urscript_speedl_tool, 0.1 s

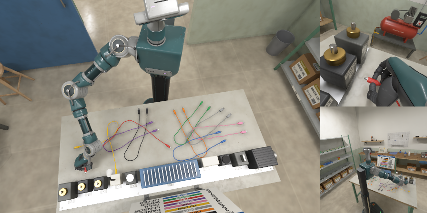R -444 1107 43, 5 92 -40, -99 0 -14, 2, tips 18 34 106, 19 57 108, 7 45 63, -10 43 56, -22 42 51. Base. Camera 1142, 1 92 39, 100 -1 0

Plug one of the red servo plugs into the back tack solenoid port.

speedl(in_tool([0.062, 0.000, 0.028, -0.01, 0.00, -0.10]), a=5)
rq_move(255)
set_thumb([0.000, 0.000, 0.000])
set_index([0.000, 0.000, 0.000])
set_middle([0.000, 0.000, 0.000])
set_ring([0.000, 0.000, 0.000])
set_little([0.000, 0.000, 0.000])
set_base([0.000, 0.000, 0.00])
